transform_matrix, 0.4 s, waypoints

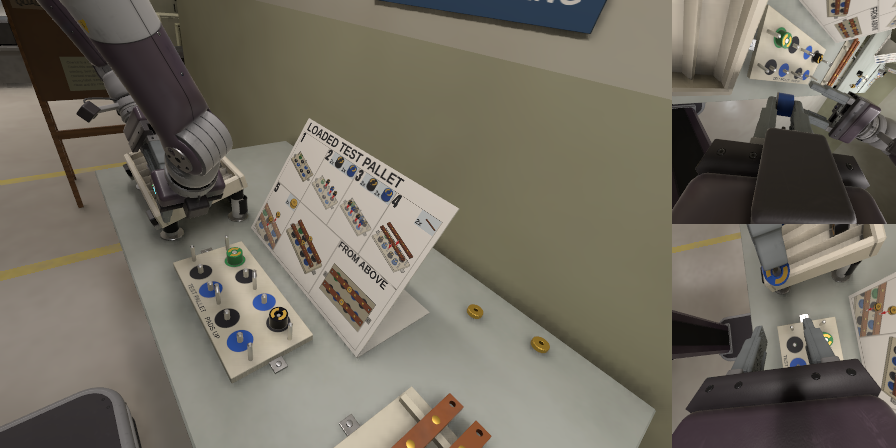R 455 -124 163, -1 61 -79, 100 0 0, 52. L 455 -26 181, 8 -70 -71, 21 -69 69, 23. Base. Camera 343 -669 514, 54 62 -57, 80 -59 11
right matrix: -0.001 1.000 -0.006 0.455 0.791 0.004 0.611 -0.124 0.611 -0.004 -0.791 0.163; gripper: 0.052
left matrix: 0.973 0.213 0.085 0.455 0.211 -0.687 -0.696 -0.026 -0.090 0.695 -0.713 0.181; gripper: 0.023
base: 0.000 0.000 0.000

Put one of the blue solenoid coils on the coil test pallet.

right matrix: 0.000 1.000 -0.005 0.444 0.732 0.003 0.681 -0.080 0.681 -0.003 -0.732 0.163
left matrix: 1.000 0.009 0.001 0.444 0.007 -0.690 -0.723 -0.056 -0.006 0.723 -0.691 0.175; gripper: 0.000
